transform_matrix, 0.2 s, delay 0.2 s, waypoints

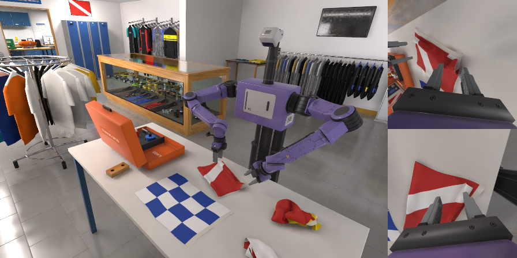R 375 -87 68, 0 0 -100, -98 -18 0, 51. L 417 161 74, -10 -59 -80, 26 76 -59, 43. Base. Camera 1297 604 776, -65 -64 -41, -71 71 2
right matrix: 0.182 -0.983 -0.002 0.375 -0.983 -0.182 -0.001 -0.087 0.000 0.002 -1.000 0.068; gripper: 0.051
left matrix: -0.960 0.261 -0.097 0.417 0.267 0.764 -0.588 0.161 -0.080 -0.590 -0.803 0.074; gripper: 0.043
base: 0.000 0.000 0.000

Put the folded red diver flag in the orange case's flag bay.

right matrix: 0.498 -0.867 -0.001 0.425 -0.867 -0.498 -0.002 -0.080 0.002 0.002 -1.000 0.068; gripper: 0.055
left matrix: -0.957 0.278 -0.087 0.399 0.282 0.810 -0.515 0.137 -0.072 -0.517 -0.853 0.074; gripper: 0.051
